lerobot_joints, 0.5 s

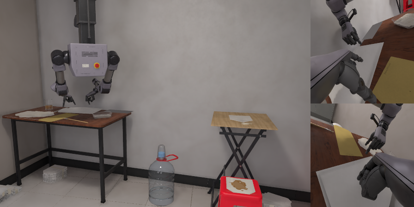R joints 30 -5 74 37 -95 -74, 552 -108 838, 0 9 -100, 13 99 8, 0, tips 21 44 80, 20 47 124, 5 44 74, -11 40 66, -27 38 60. L joints 31 -6 72 36 -93 -73, 559 97 840, 0 -9 -100, -15 99 -8, 70, tips 17 11 124, 26 -105 124, 5 -44 75, -11 -40 67, -27 -37 64. Torso joints 482. Base. Camera -2119 425 1279, 89 -43 -17, -44 -90 0
{"right_j1.pos": 29.6, "right_j2.pos": -5.0, "right_j3.pos": 73.7, "right_j4.pos": 37.0, "right_j5.pos": -94.6, "right_j6.pos": -74.1, "right_grip.pos": 0, "right_thumb_x.pos": 21.0, "right_thumb_y.pos": 44.3, "right_thumb_z.pos": 80.4, "right_index_x.pos": 20.4, "right_index_y.pos": 46.6, "right_index_z.pos": 124.2, "right_middle_x.pos": 5.0, "right_middle_y.pos": 44.0, "right_middle_z.pos": 74.1, "right_ring_x.pos": -11.3, "right_ring_y.pos": 39.9, "right_ring_z.pos": 66.4, "right_little_x.pos": -27.0, "right_little_y.pos": 37.6, "right_little_z.pos": 59.6, "left_j1.pos": 30.6, "left_j2.pos": -6.3, "left_j3.pos": 72.2, "left_j4.pos": 35.7, "left_j5.pos": -93.3, "left_j6.pos": -73.3, "left_grip.pos": 73, "left_thumb_x.pos": 17.4, "left_thumb_y.pos": 10.8, "left_thumb_z.pos": 123.6, "left_index_x.pos": 25.9, "left_index_y.pos": -105.3, "left_index_z.pos": 124.5, "left_middle_x.pos": 5.0, "left_middle_y.pos": -43.7, "left_middle_z.pos": 75.3, "left_ring_x.pos": -11.2, "left_ring_y.pos": -39.7, "left_ring_z.pos": 66.9, "left_little_x.pos": -26.9, "left_little_y.pos": -37.1, "left_little_z.pos": 63.6, "t1.pos": 482.4, "forward.pos": 0.0, "left.pos": 0.0, "turn_left.pos": 0.0}

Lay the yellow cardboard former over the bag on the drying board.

{"right_j1.pos": 29.6, "right_j2.pos": -5.0, "right_j3.pos": 73.7, "right_j4.pos": 37.1, "right_j5.pos": -94.6, "right_j6.pos": -74.1, "right_grip.pos": 59, "right_thumb_x.pos": 15.5, "right_thumb_y.pos": -6.5, "right_thumb_z.pos": 124.7, "right_index_x.pos": 25.4, "right_index_y.pos": 102.7, "right_index_z.pos": 125.8, "right_middle_x.pos": 5.0, "right_middle_y.pos": 44.0, "right_middle_z.pos": 74.0, "right_ring_x.pos": -11.2, "right_ring_y.pos": 39.9, "right_ring_z.pos": 66.3, "right_little_x.pos": -26.9, "right_little_y.pos": 37.6, "right_little_z.pos": 59.5, "left_j1.pos": 30.6, "left_j2.pos": -6.3, "left_j3.pos": 72.2, "left_j4.pos": 35.7, "left_j5.pos": -93.3, "left_j6.pos": -73.3, "left_grip.pos": 75, "left_thumb_x.pos": 15.0, "left_thumb_y.pos": 12.5, "left_thumb_z.pos": 122.7, "left_index_x.pos": 25.5, "left_index_y.pos": -105.9, "left_index_z.pos": 124.3, "left_middle_x.pos": 5.0, "left_middle_y.pos": -43.7, "left_middle_z.pos": 74.3, "left_ring_x.pos": -10.9, "left_ring_y.pos": -39.6, "left_ring_z.pos": 66.5, "left_little_x.pos": -26.9, "left_little_y.pos": -37.3, "left_little_z.pos": 59.5, "t1.pos": 482.4, "forward.pos": -0.1, "left.pos": 0.0, "turn_left.pos": 0.0}
